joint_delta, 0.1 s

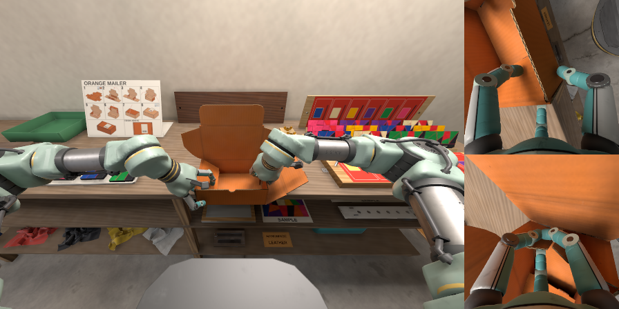R joints 91 33 -87 121 -153 111 81, 520 -110 43, 49 1 -87, -76 49 -43, 0, tips 0 -5 145, 5 3 145, -9 3 146. L joints 93 47 -90 131 -125 79 -111, 445 100 41, 30 -38 -88, -95 -12 -28, 58, tips 0 37 145, 35 -22 146, -28 -16 145. Torso joints 253. Base. Head 0 37. Camera 112 0 453, 79 0 -61, 0 -100 0

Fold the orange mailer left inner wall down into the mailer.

R499499499495504499496544t500528478i466480464m539480461 L531467478467544550455489t500496500i492506499m504502500 B500500500 E500500
